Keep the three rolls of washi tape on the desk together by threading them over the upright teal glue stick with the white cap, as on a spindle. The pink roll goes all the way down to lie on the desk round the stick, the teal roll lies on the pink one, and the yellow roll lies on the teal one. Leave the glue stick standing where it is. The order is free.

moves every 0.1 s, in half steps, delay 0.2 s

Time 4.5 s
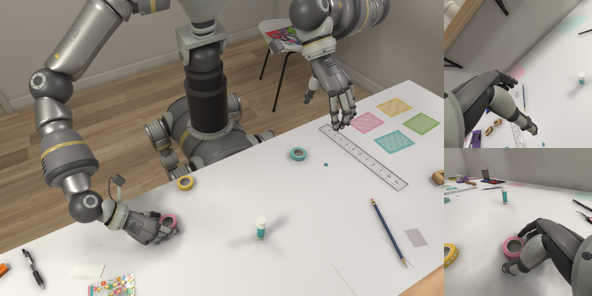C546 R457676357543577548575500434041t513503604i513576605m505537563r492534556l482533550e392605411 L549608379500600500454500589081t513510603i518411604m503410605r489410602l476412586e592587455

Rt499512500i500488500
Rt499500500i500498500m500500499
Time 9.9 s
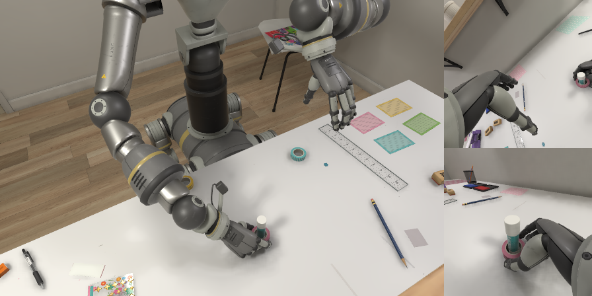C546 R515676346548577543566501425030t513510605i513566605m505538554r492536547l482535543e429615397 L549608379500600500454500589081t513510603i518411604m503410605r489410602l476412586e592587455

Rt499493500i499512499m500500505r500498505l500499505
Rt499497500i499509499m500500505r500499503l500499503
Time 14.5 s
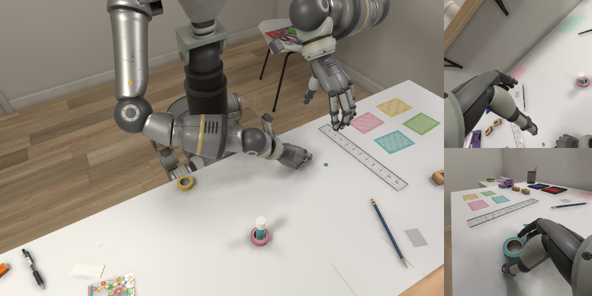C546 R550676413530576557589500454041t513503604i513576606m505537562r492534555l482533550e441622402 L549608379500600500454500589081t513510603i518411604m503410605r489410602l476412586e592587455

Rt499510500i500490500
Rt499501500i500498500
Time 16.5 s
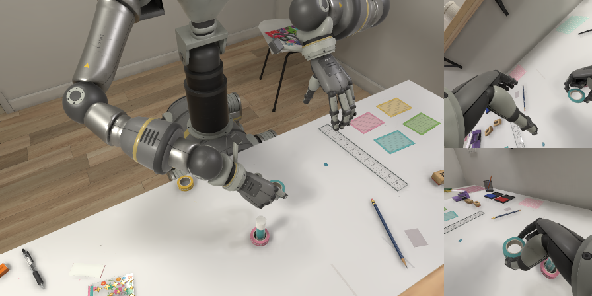C546 R524655363545577546570501429026t513513605i513566605m505537554r491535548l482534544e419605393 L549608379500600500454500589081t513510603i518411604m503410605r489410602l476412586e592587455

R468500438t501510499i501489499
R477504455t500507499i500493499
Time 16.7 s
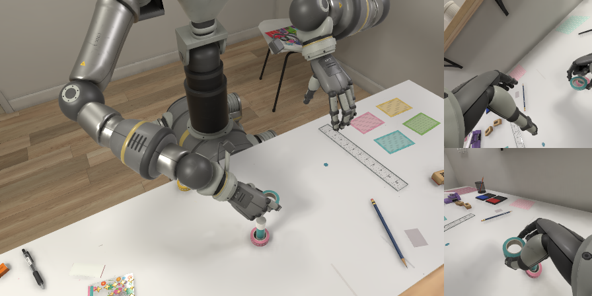C546 R519653354547576544567501426026t513514605i513566605m505538553r491536548l482535543e418604393 L549608379500600500454500589081t513510603i518411604m503410605r489410602l476412586e592587455

R486504475t500505500i500495500m500499501r500500501l500499501
R495502490m500499502
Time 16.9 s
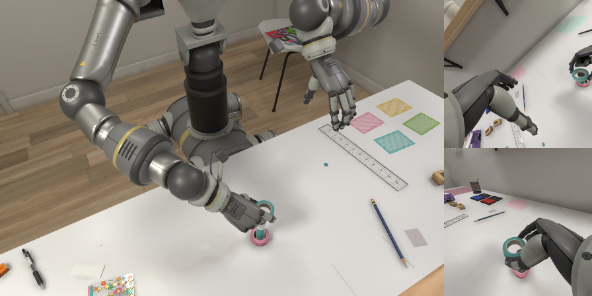C546 R517653349548577543567501426026t513514605i513566605m505538553r492536547l482535543e419603392 L549608379500600500454500589081t513510603i518411604m503410605r489410602l476412586e592587455

Rt500506499i501493499r500499502l500499502
Rt500508499i501492499
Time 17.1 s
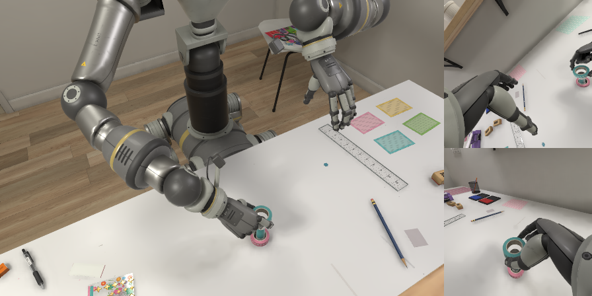C546 R515653346548577543567501426027t513513605i512567605m505538553r492536548l482535543e419604392 L549608379500600500454500589081t513510603i518411604m503410605r489410602l476412586e592587455

Rt500506499i501494499m500500501
Rt500508499i501493500
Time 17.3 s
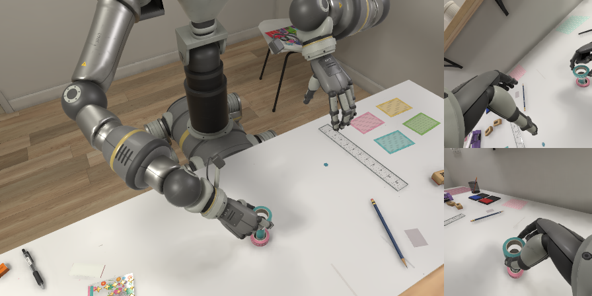C546 R515653346547577543567501426026t513513605i512566605m505537555r492535549l482534544e420604392 L549608379500600500454500589081t513510603i518411604m503410605r489410602l476412586e592587455

Rt500509499i501492500r500500499l501500499
Rt501510499i501490499m500500499r500501499
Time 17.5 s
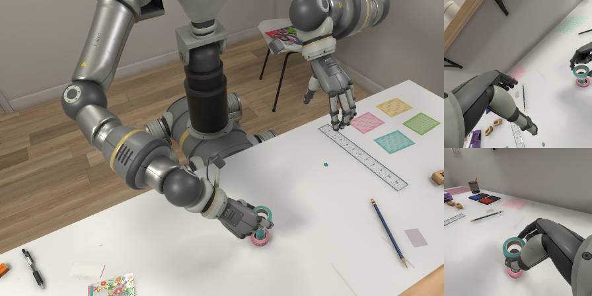C546 R515653346547577543567501426026t513513605i512566605m505537555r492535549l482534545e420604392 L549608379500600500454500589081t513510603i518411604m503410605r489410602l476412586e592587455

Rt501511498i501489498r500501498l500501499
R500506500t501510498m500501498l500501499
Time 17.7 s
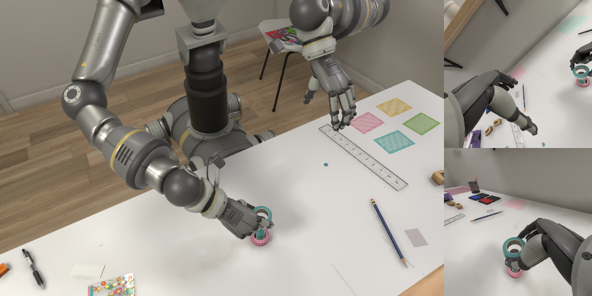C546 R515653346547577543567501426026t513513605i513567606m505537555r492535549l482534544e420604392 L549608379500600500454500589081t513510603i518411604m503410605r489410602l476412586e592587455

R500514500t500506499i500494499
R500522502i500495500m500500501r500500501e504504502
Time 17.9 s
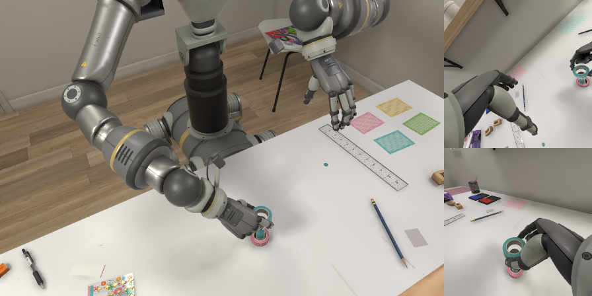C546 R515653346547577543567501426026t513514605i513566605m505537555r492536548l482534544e420604392 L549608379500600500454500589081t513510603i518411604m503410605r489410602l476412586e592587455

R500526500t501507499i501493499l500499501
R500534500t501508499i501492499
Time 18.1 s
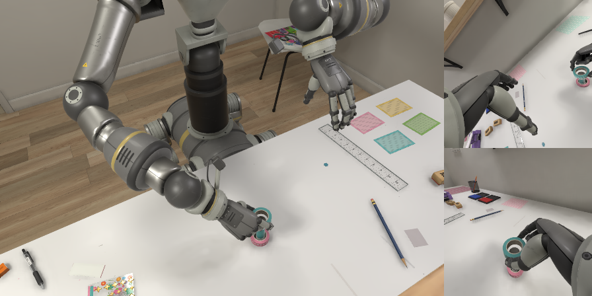C546 R515655346547577543567501426026t513513604i512566605m505538553r492536548l482535543e420605392 L549608379500600500454500589081t513510603i518411604m503410605r489410602l476412586e592587455

R500544502t501509499i501490499m500500499r500500499
R500550500t501511499i501489499l500501499
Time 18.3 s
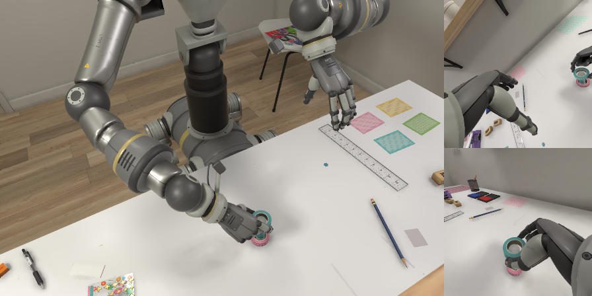C546 R515658346547577543567501426026t513513604i512567605m505537555r492536548l482535544e421605393 L549608379500600500454500589081t513510603i518411604m503410605r489410602l476412586e592587455

R500548498t501512499i501488499
R498542502t501513498m500500499
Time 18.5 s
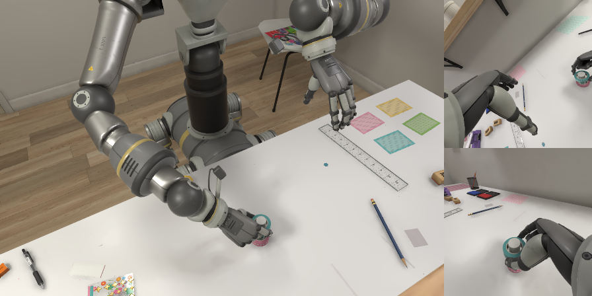C546 R515662346547577543567501426026t513513604i513566605m505537555r492536549l482534544e423608394 L549608379500600500454500589081t513510603i518411604m503410605r489410602l476412586e592587455

R500528502t501511499i501489499
R500516500t500506499i500493499
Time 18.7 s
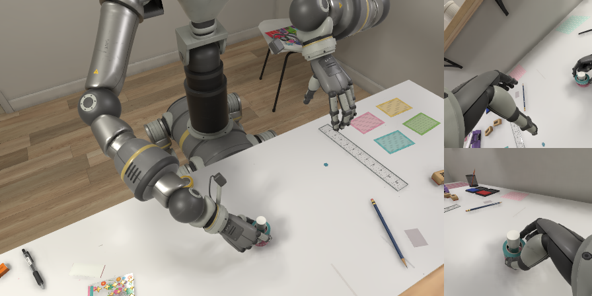C546 R515669346547577543567501426025t513514605i513566605m505537554r492536548l481535543e425611395 L549608379500600500454500589081t513510603i518411604m503410605r489410602l476412586e592587455

Rt500505499i500494499m500500501r500500501l501499501
R500502500m500500502
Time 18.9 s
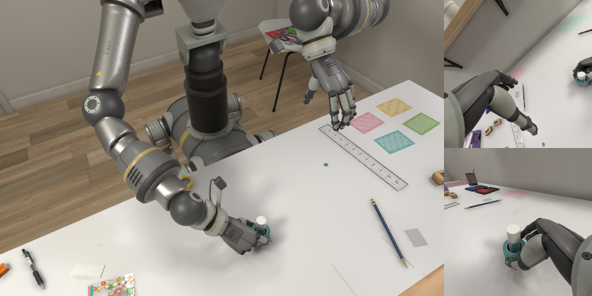C546 R515672346547577543567501426025t513514605i513566606m505537553r492536548l481535543e427612396 L549608379500600500454500589081t513510603i518411604m503410605r489410602l476412586e592587455

Rr500499502
Rt501507499l500500501
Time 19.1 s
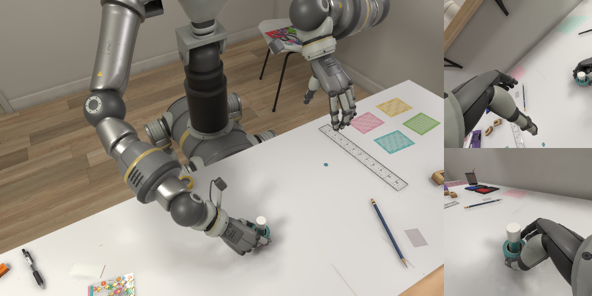C546 R515672346547577543567501426026t513513604i512566605m505537554r492536548l482535544e427613396 L549608379500600500454500589081t513510603i518411604m503410605r489410602l476412586e592587455

Rt500504500i500497500r499500500
Rt500500501i500500501m500500499r500501499l500500499
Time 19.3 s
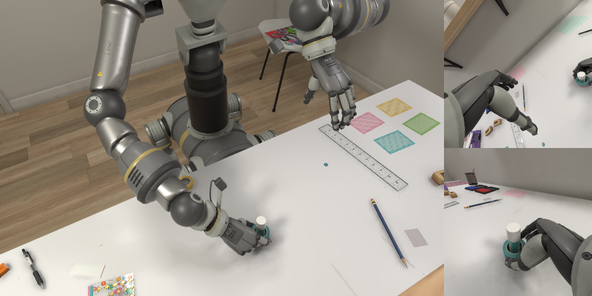C546 R515672346547577543567501426026t513513604i512566605m505537555r492535549l482534544e427613396 L549608379500600500454500589081t513510603i518411604m503410605r489410602l476412586e592587455

Rt500499500i500501500l500500499
Rt500499500
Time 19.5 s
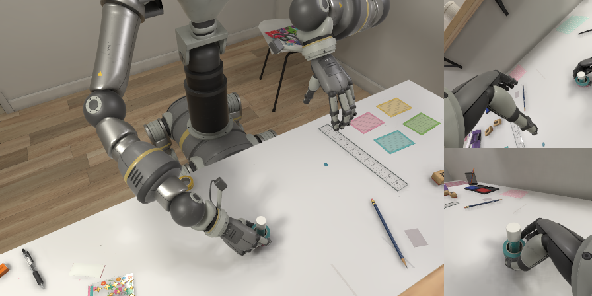C546 R515672346547577543567501426027t513513604i512567605m505537555r491535549l482534545e427613396 L549608379500600500454500589081t513510603i518411604m503410605r489410602l476412586e592587455

Ri500501499
Rt500499500i500501500
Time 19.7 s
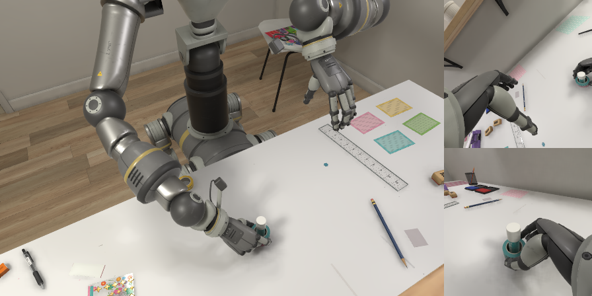C546 R515672346547577543567501426028t513512605i512568606m505537554r492536548l482534544e427613396 L549608379500600500454500589081t513510603i518411604m503410605r489410602l476412586e592587455

Rt500495500i500505500
Rt500492500i500508500m500499504r500498502l500500502
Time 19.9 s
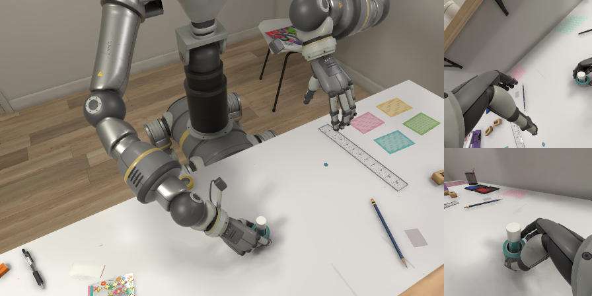C546 R515672346547577543567501426029t513511605i512568605m505537554r492536548l482534544e427613396 L549608379500600500454500589081t513510603i518411604m503410605r489410602l476412586e592587455

Rt500492500m500500505r500499503l500499503
Rm500500505r500500503l500499502
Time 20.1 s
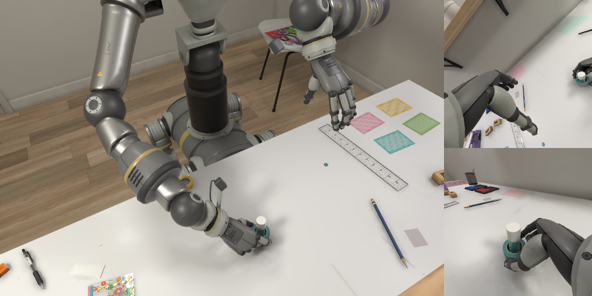C546 R515672346547577543567501426031t513510605i512570605m505537554r492536548l482534544e427613396 L549608379500600500454500589081t513510603i518411604m503410605r489410602l476412586e592587455

Rm500500505r500500503l501498503
Rr500500503
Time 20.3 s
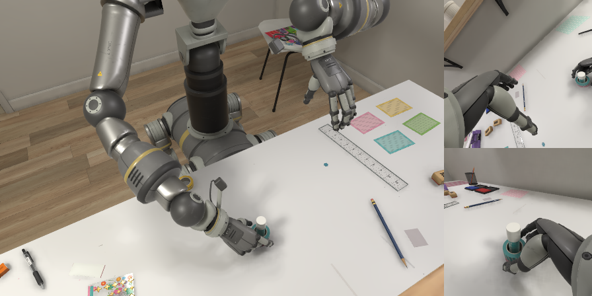C546 R515672346547577543567501426040t513504605i512576605m505537558r492535551l482534546e427613396 L549608379500600500454500589081t513510603i518411604m503410605r489410602l476412586e592587455

R492494494r500500502l501499502
R477486485r500500502l500500501
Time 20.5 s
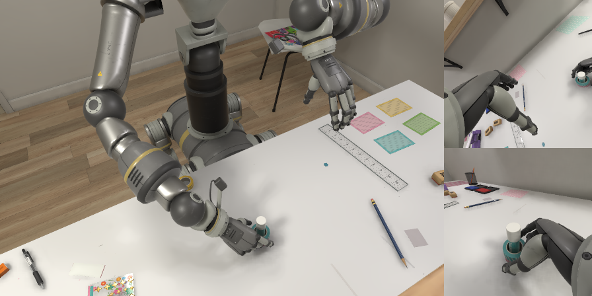C546 R515672346547577543567501426041t513503605i512576605m505537560r492535552l482533547e427613396 L549608379500600500454500589081t513510603i518411604m503410605r489410602l476412586e592587455

R457480488l500500501
R436478506
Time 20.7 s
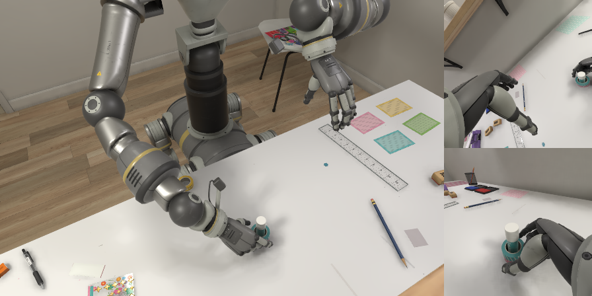C546 R514671345547577543567501426042t513502605i512576605m505537562r492535554l482532548e427612396 L549608379500600500454500589081t513510603i518411604m503410605r489410602l476412586e592587455

R426484530r500499501e417478517
R429492556500496498500l500501501e411478527
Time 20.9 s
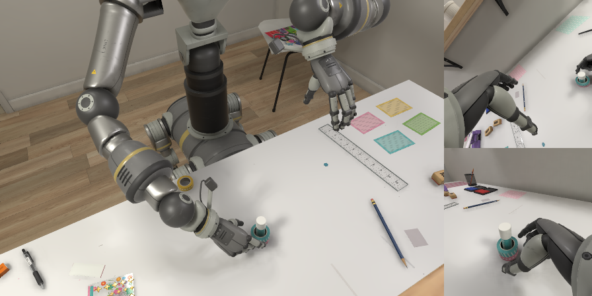C546 R510670344547577543567501426042t513502605i512576605m505537562r492535554l482532549e423611396 L549608379500600500454500589081t513510603i518411604m503410605r489410602l476412586e592587455

R436498570500492498500
R438498574500488500500
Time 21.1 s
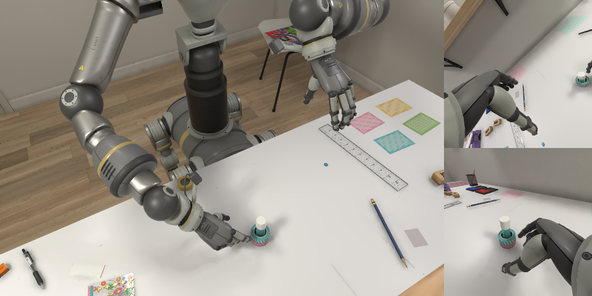C546 R500667349547577543567500426042t513502605i512576605m505537562r492534555l482532549e414609398 L549608379500600500454500589081t513510603i518411604m503410605r489410602l476412586e592587455

R438500574500484500500
R438500574502484498500
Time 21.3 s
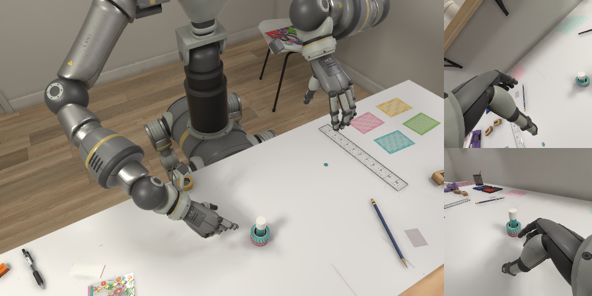C546 R494667355547577544569500427042t513502605i512576605m505537562r492534555l482533550e405607402 L549608379500600500454500589081t513510603i518411604m503410605r489410602l476412586e592587455

R438500574502484498500
R438500574500484500500e446464529
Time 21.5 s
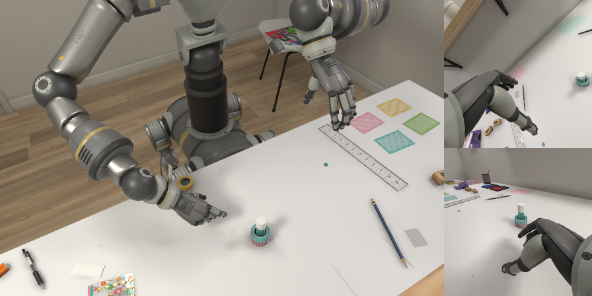C546 R486667365543577547574500433042t513502605i512576605m505537562r492534555l482533550e397604406 L549608379500600500454500589081t513510603i518411604m503410605r489410602l476412586e592587455

R440500572500486500500
R446502565500488500500
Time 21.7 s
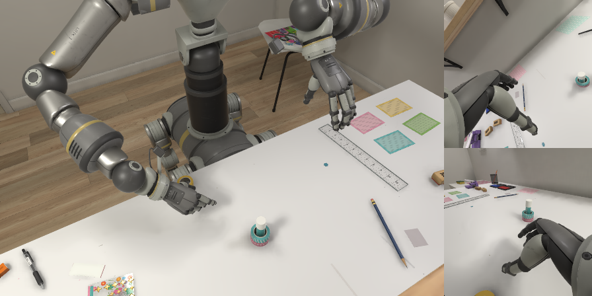C546 R480667371542576549577500436042t513502605i512576605m505537562r492534555l482533550e391602410 L549608379500600500454500589081t513510603i518411604m503410605r489410602l476412586e592587455

R455504555500492500500
R466506540
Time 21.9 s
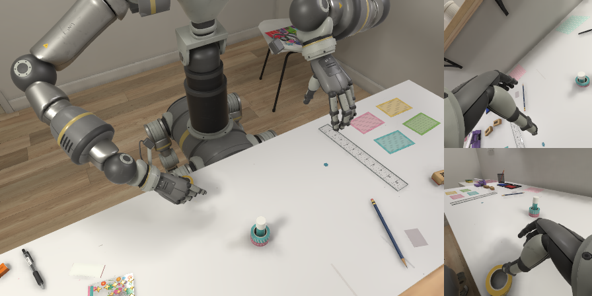C546 R472667381538577552581500441042t513502605i512576605m505537562r492534555l482533550e385597413 L549609379500600500454500589081t513510603i518411604m503410605r489410602l476412586e592587454

R479506523
hold
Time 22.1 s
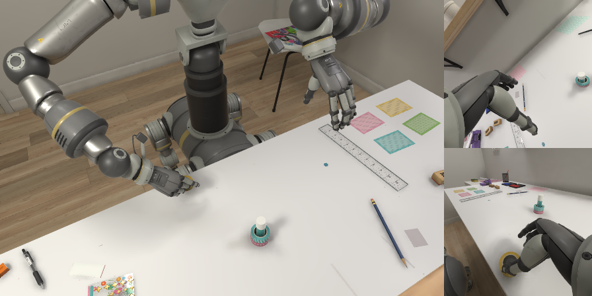C546 R467668387537577552582499443042t513502605i512576605m505537562r492534555l482533550e381594416 L549608379500600500454500589081t513510603i518411604m503410605r489410602l476412586e593587454

hold
hold
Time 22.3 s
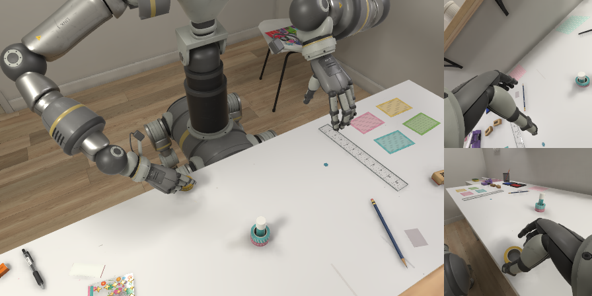C546 R466668389537577552582500443042t513502605i512576605m505537562r492534555l482533550e379592417 L549608379500600500454500589081t513510603i518411604m503410605r489410602l476412586e593587454

R500500500
hold
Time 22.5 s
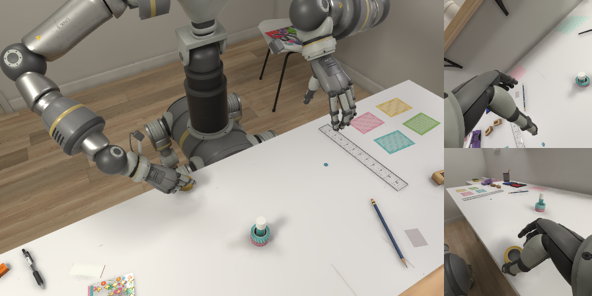C546 R466668389537577552582500443042t513502605i512576605m505537562r492534555l482533550e379592417 L549608379500600500454500589081t513510603i518411604m503410605r489410602l476412586e592587454

hold
R500510502
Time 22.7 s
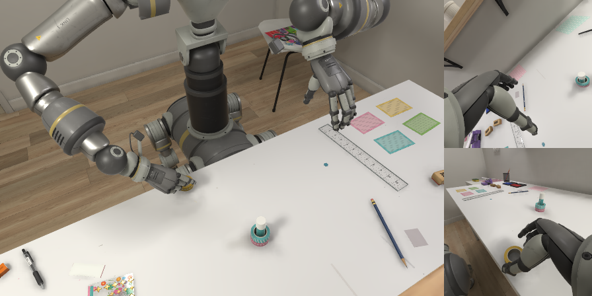C546 R466668389537577552582500443042t513502605i512576605m505537562r492534555l482533550e379592417 L549608379500600500454500589081t513510603i518411604m503410605r489410602l476412586e592587454

R500520502
R500526502502498500500
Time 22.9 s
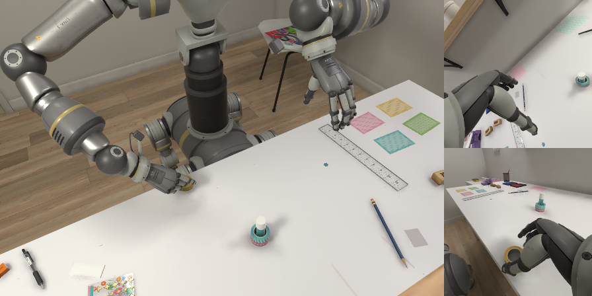C546 R466668389537577552582500443042t513502605i512576605m505537562r492534555l482533550e379592417 L549608379500600500454500589081t513510603i518411604m503410605r489410602l476412586e592587454

R500530500
R500526500
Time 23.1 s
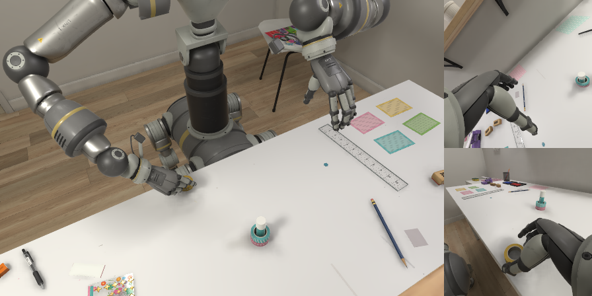C546 R466671389537577553582500443042t513502605i512576605m505537562r492534555l482533550e380594418 L549608379500600500454500589081t513510603i518411604m503410605r489410602l476412586e593587454

R500520500
R500510500
